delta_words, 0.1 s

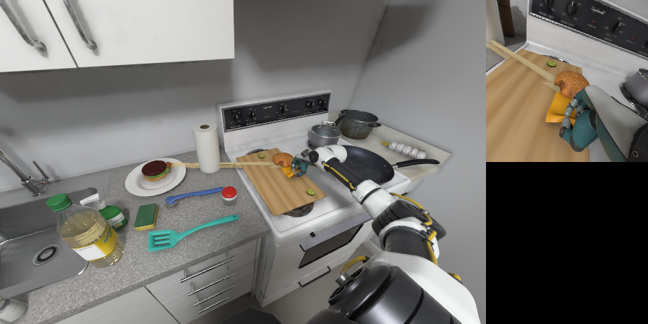R 245 560 634, -31 95 -2, -18 -4 98, 0, tips 17 35 107, 19 51 108, 6 45 62, -10 43 56, -22 42 51. Base. Head -33 37. Camera 589, 0 61 79, 100 0 0

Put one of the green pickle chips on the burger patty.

R right 2 up 10 near 10 tipaway 0t501506497i501495497m500500500r500500500l501499500 B500500500
